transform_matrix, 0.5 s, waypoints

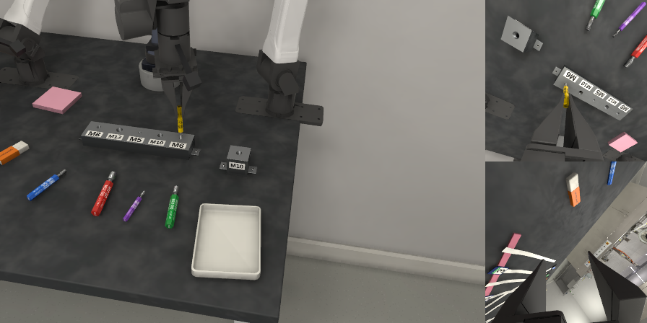R 292 -302 106, 75 3 -66, 43 74 53, 75. L 243 117 91, 2 0 -100, 35 -94 1, 8. Camera 916 328 585, -74 -9 -66, -16 99 4
right matrix: -0.500 0.425 0.754 0.292 0.676 0.736 0.033 -0.302 -0.541 0.526 -0.656 0.106; gripper: 0.075
left matrix: 0.937 0.348 0.023 0.243 0.348 -0.937 -0.001 0.117 0.022 0.009 -1.000 0.091; gripper: 0.008

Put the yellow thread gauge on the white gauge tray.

right matrix: -0.501 0.425 0.754 0.292 0.675 0.737 0.034 -0.302 -0.541 0.526 -0.656 0.106
left matrix: 0.277 0.960 0.028 0.241 0.961 -0.277 0.003 0.119 0.010 0.026 -1.000 0.091; gripper: 0.000
